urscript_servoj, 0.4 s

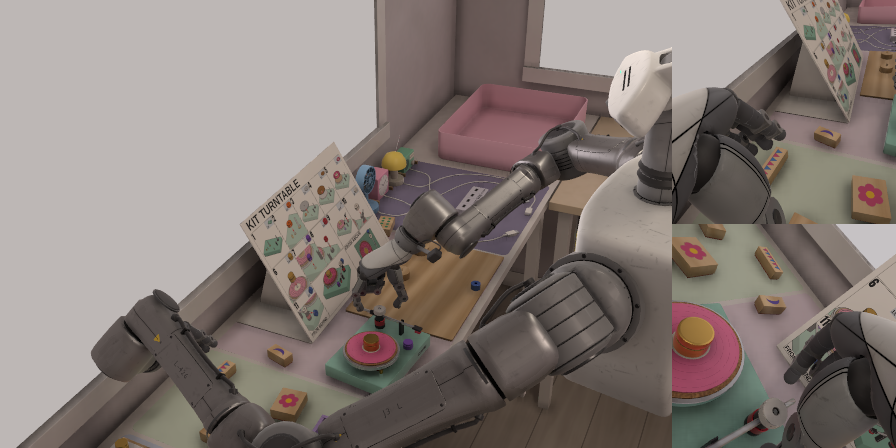R joints 54 51 -78 117 34 -52 52, 590 -89 89, 0 0 -100, 78 62 0, 38, tips 13 15 132, 15 92 134, 7 47 80, -11 44 71. L joints 40 49 -18 77 98 -78 -17, 676 313 166, -29 -42 -86, -74 67 -8, 104, tips 9 10 133, 25 -112 135, 7 -113 135, -11 -113 131. Torso joints 737. Base. Camera -202 1037 1114, 53 -67 -51, -80 -60 -5
servoj([0.9413, 0.8895, -1.3565, 2.0421, 0.5904, -0.9110, 0.9161]) # right
rq_move(161) # right
set_thumb([0.013, 0.015, 0.132]) # right
set_index([0.015, 0.092, 0.134]) # right
set_middle([0.007, 0.047, 0.080]) # right
set_ring([-0.011, 0.044, 0.071]) # right
servoj([0.6915, 0.8488, -0.3185, 1.3507, 1.7119, -1.3681, -0.3047]) # left
rq_move(0) # left
set_thumb([0.009, 0.010, 0.133]) # left
set_index([0.025, -0.112, 0.135]) # left
set_middle([0.007, -0.113, 0.135]) # left
set_ring([-0.011, -0.113, 0.131]) # left
set_torso([0.737])
set_base([0.000, 0.000, 0.0000])

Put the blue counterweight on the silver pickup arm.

rq_move(75) # right
set_thumb([0.009, -0.010, 0.133]) # right
set_index([0.016, 0.112, 0.135]) # right
